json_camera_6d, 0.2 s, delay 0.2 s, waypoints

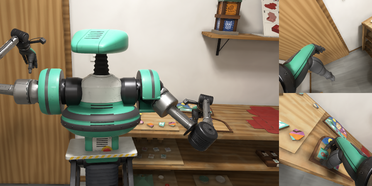R 330 178 1448, -5 93 36, 1 -36 93, 23, tips 15 21 124, 15 72 126, 7 45 63, -10 43 56, -22 42 51. L -596 -135 1345, -5 94 34, 16 35 -92, 96, tips 15 12 123, 21 -106 124, 4 -106 125, -13 -107 122, -28 -104 102. Base. Camera 681, 5 -94 -33
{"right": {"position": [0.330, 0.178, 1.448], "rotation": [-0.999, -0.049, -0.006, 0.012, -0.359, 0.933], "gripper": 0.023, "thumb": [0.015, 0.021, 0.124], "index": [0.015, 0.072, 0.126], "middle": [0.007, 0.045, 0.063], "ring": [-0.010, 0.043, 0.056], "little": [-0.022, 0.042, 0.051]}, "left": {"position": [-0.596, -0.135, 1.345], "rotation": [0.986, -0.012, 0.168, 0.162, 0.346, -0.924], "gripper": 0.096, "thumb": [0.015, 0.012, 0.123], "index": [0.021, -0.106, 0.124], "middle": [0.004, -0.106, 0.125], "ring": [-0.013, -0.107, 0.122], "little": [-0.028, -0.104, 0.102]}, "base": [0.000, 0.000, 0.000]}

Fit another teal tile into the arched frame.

{"right": {"position": [0.331, 0.186, 1.451], "rotation": [-0.999, -0.033, 0.000, 0.011, -0.350, 0.937], "gripper": 0.008, "thumb": [0.016, 0.030, 0.122], "index": [0.016, 0.063, 0.124], "middle": [0.007, 0.045, 0.063], "ring": [-0.010, 0.043, 0.056], "little": [-0.021, 0.041, 0.051]}, "left": {"position": [-0.596, -0.136, 1.345], "rotation": [0.985, -0.008, 0.170, 0.163, 0.337, -0.927], "gripper": 0.096, "thumb": [0.015, 0.012, 0.123], "index": [0.021, -0.106, 0.124], "middle": [0.004, -0.106, 0.125], "ring": [-0.013, -0.107, 0.122], "little": [-0.028, -0.104, 0.102]}, "base": [0.000, 0.000, 0.000]}
